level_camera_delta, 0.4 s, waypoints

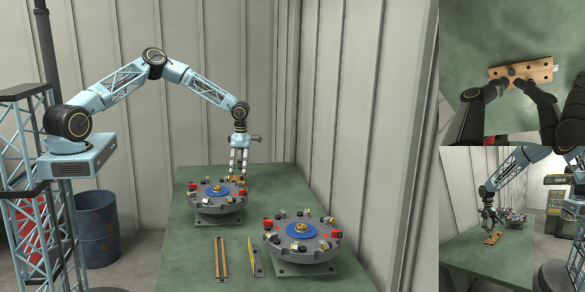R 91 651 1695, 0 100 0, -20 0 -98, 8, tips 0 -17 176, 30 125 157, 0 14 178, -30 125 157. Base. Camera 1595, -1 31 95, 100 3 0

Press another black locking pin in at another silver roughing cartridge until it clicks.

R500537497500499499501t500501500i500500500m500500500r500500500 B500500500
